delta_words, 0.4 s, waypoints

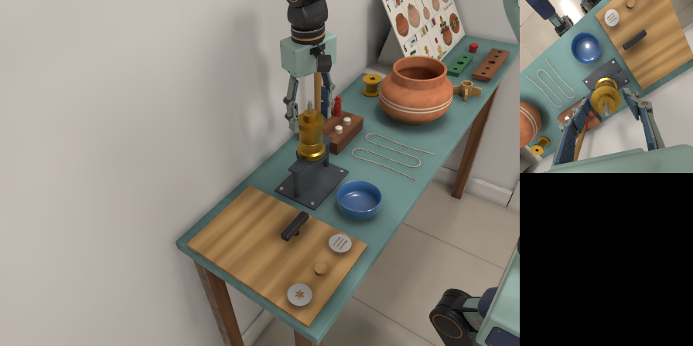R 55 521 741, 0 100 0, -86 0 -51, 73. Base. Camera 724, -7 67 74, 99 11 0

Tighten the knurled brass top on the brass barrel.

R right 0 ccw 50
